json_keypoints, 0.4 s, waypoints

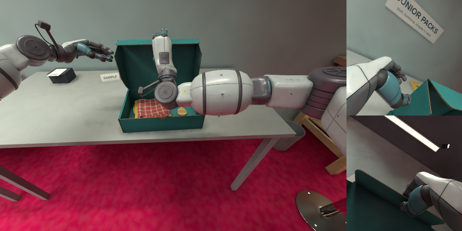R 864 -10 337, 100 -2 -3, 3 -1 100, 0, tips 21 50 152, 29 70 154, 6 71 153. L 923 235 275, 16 -90 -41, -99 -15 -4, 44, tips 22 -26 153, 30 -90 155, 6 -91 155. Base. Head -5 42. Camera 246 -8 491, 74 -7 -67, -9 -100 0
{"right": {"points": [744.1, -7.9, 339.8, 863.8, -9.9, 326.5, 864.3, -10.2, 346.6], "thumb": [21.3, 49.8, 151.8], "index": [29.5, 69.8, 154.1], "middle": [6.0, 70.9, 153.4]}, "left": {"points": [904.5, 342.8, 324.6, 891.5, 230.1, 273.9, 954.9, 240.1, 276.2], "thumb": [21.6, -25.7, 153.1], "index": [30.1, -90.2, 154.8], "middle": [6.2, -90.5, 154.7]}, "base": [0.0, 0.0, 0.000], "head": [-0.089, 0.734]}

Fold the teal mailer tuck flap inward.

{"right": {"points": [747.1, -7.7, 332.7, 866.6, -10.3, 316.5, 867.4, -10.5, 340.5], "thumb": [21.4, 45.0, 152.8], "index": [30.5, 70.9, 154.5], "middle": [5.9, 71.0, 154.6]}, "left": {"points": [905.6, 342.9, 323.7, 892.4, 230.2, 273.0, 955.9, 240.2, 275.3], "thumb": [21.5, -25.8, 153.1], "index": [30.1, -90.0, 154.8], "middle": [6.3, -91.5, 154.6]}, "base": [0.1, 0.1, 0.000], "head": [-0.090, 0.732]}
